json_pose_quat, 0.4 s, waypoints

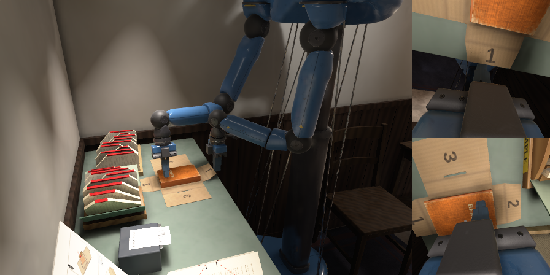R 553 -4 43, 1 28 -96, 100 2 1, 0. L 334 -6 30, 2 0 -100, 2 -100 0, 0. Base. Camera 715 1065 680, -27 -87 -41, -95 30 -1
{"right": {"position": [0.553, -0.004, 0.043], "rotation": [0.097, -0.691, -0.709, -0.105], "gripper": 0.000}, "left": {"position": [0.334, -0.006, 0.030], "rotation": [0.001, -1.000, -0.008, -0.008], "gripper": 0.000}, "base": [0.000, 0.000, 0.000]}

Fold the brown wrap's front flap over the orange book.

{"right": {"position": [0.552, -0.004, 0.031], "rotation": [0.103, -0.692, -0.707, -0.101]}, "left": {"position": [0.350, -0.006, 0.047], "rotation": [0.001, -0.999, -0.007, -0.050]}}
